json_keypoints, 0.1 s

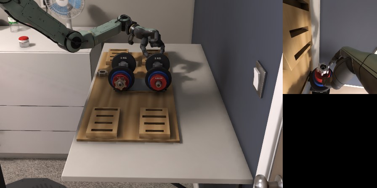R 730 -89 114, -34 -83 -45, 85 -47 22, 32, tips 21 21 148, 21 90 150, 8 53 78, -14 51 69. Base. Camera -144 -1385 738, 46 75 -48, 85 -52 1
{"arm": {"points": [771.1, 10.5, 167.6, 708.2, -76.8, 108.3, 752.7, -101.2, 119.9], "thumb": [21.2, 20.8, 148.3], "index": [20.9, 90.4, 149.9], "middle": [8.5, 53.4, 78.1], "ring": [-14.2, 51.2, 69.3]}, "base": [0.0, 0.0, 0.000]}

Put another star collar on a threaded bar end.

{"arm": {"points": [759.1, 19.6, 176.5, 687.3, -66.0, 121.9, 745.1, -94.7, 129.8], "thumb": [19.6, 12.1, 148.6], "index": [19.2, 101.0, 149.1], "middle": [8.0, 52.4, 86.3], "ring": [-14.2, 50.3, 75.5]}}
